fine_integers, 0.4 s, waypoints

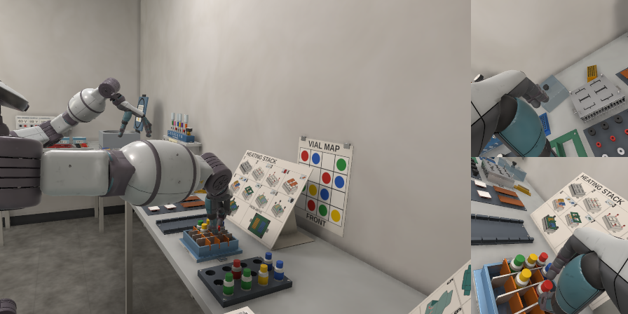R 753 -462 82, 10 12 -99, 76 63 15, 13, tips 21 35 153, 23 82 155, 9 54 90. L 716 339 287, 0 0 -100, -100 0 0, 119, tips 22 14 152, 30 -130 154, 6 -130 154. Base. Camera 268 -1270 458, 55 82 -16, 84 -55 5
75304,-46203,8198,13218,28014,2350,1264,2140,3483,15312,2308,8194,15525,886,5380,8978,71566,33868,28739,22208,-22213,-9,11900,2152,1368,15190,2991,-12963,15359,582,-13012,15448,0,0,0

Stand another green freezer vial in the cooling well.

74553,-49412,11309,13234,28044,2237,1313,2158,3425,15315,2296,8187,15520,888,5471,9261,71547,33867,28734,22202,-22218,-17,11900,2152,1368,15190,2992,-12963,15359,582,-13013,15448,-6,-16,-1
